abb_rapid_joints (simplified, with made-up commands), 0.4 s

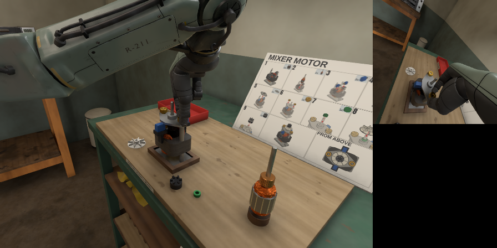R joints 4 32 80 39 -106 -75, 650 83 157, 0 0 -100, 10 99 0, 6, tips 21 38 148, 22 73 150, 8 54 76, -14 51 67. Torso joints 726. Camera 524 -346 350, 27 86 -43, 96 -29 2
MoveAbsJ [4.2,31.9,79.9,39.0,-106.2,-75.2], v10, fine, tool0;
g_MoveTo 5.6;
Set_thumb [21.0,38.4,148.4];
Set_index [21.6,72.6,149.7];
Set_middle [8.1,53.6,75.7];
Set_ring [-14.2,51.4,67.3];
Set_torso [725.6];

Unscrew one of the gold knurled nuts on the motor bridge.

MoveAbsJ [4.2,31.4,81.0,38.9,-105.7,-73.7], v20, fine, tool0;
g_MoveTo 8.1;
Set_thumb [21.0,36.3,148.6];
Set_index [21.8,74.4,149.9];
Set_middle [8.1,53.8,76.3];
Set_ring [-13.7,51.0,67.5];
